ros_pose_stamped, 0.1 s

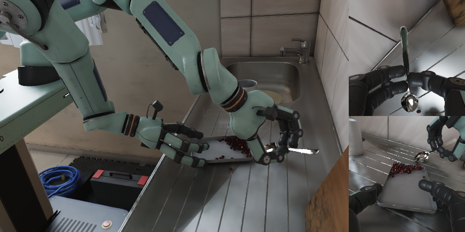R 679 23 26, 87 28 -41, 34 -93 10, 86, tips 0 -60 176, 15 32 176, -15 65 178. L 905 -10 62, 63 20 -75, -40 -74 -54, 0, tips 0 11 159, 15 -11 161, -15 -8 160. Camera 865 -605 469, -32 82 -47, 94 31 -11
right_pose: {position: {x: 0.6793, y: 0.0229, z: 0.0262}, orientation: {x: -0.822, y: -0.173, z: -0.540, w: 0.054}}
right_gripper: {position: 0.0859}
right_thumb: {thumb_x: 0.0000, thumb_y: -0.0599, thumb_z: 0.1764}
right_index: {index_x: 0.0152, index_y: 0.0318, index_z: 0.1758}
right_middle: {middle_x: -0.0152, middle_y: 0.0652, middle_z: 0.1776}
left_pose: {position: {x: 0.9048, y: -0.0100, z: 0.0616}, orientation: {x: -0.888, y: 0.294, z: -0.289, w: 0.206}}
left_gripper: {position: 0.0000}
left_thumb: {thumb_x: 0.0000, thumb_y: 0.0113, thumb_z: 0.1586}
left_index: {index_x: 0.0152, index_y: -0.0107, index_z: 0.1607}
left_middle: {middle_x: -0.0152, middle_y: -0.0083, middle_z: 0.1601}

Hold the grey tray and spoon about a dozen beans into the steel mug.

right_pose: {position: {x: 0.6791, y: 0.0232, z: 0.0267}, orientation: {x: -0.822, y: -0.173, z: -0.540, w: 0.054}}
right_gripper: {position: 0.0709}
right_thumb: {thumb_x: 0.0000, thumb_y: -0.0360, thumb_z: 0.1752}
right_index: {index_x: 0.0152, index_y: 0.0320, index_z: 0.1757}
right_middle: {middle_x: -0.0152, middle_y: 0.0292, middle_z: 0.1746}
left_pose: {position: {x: 0.9042, y: -0.0118, z: 0.0596}, orientation: {x: -0.886, y: 0.292, z: -0.293, w: 0.209}}
left_thumb: {thumb_x: 0.0000, thumb_y: 0.0086, thumb_z: 0.1557}
left_index: {index_x: 0.0152, index_y: -0.0100, index_z: 0.1609}
left_middle: {middle_x: -0.0152, middle_y: -0.0044, middle_z: 0.1577}
